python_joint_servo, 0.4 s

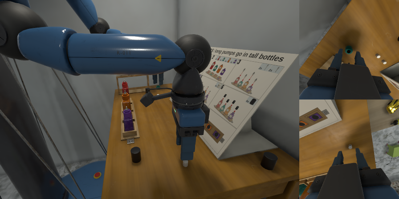R joints 12 7 80 0 -87 -3, 464 -298 56, 0 1 -100, -16 -99 -1, 41. L joints 11 21 58 0 -79 23, 542 308 46, 0 0 -100, 56 -83 0, 41. Torso joints 783. Base. Camera 341 -562 315, 14 91 -40, 98 -18 -5
right.servo_j([0.215, 0.116, 1.392, 0.008, -1.512, -0.056])
right.gripper.move(0.041)
left.servo_j([0.197, 0.370, 1.005, -0.001, -1.372, 0.402])
left.gripper.move(0.041)
torso.move(0.783)
base.move(0.000, 0.000, 0.000)

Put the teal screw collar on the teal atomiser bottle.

right.servo_j([0.224, 0.137, 1.308, 0.002, -1.441, -0.128])
left.servo_j([0.196, 0.371, 1.004, -0.001, -1.373, 0.403])
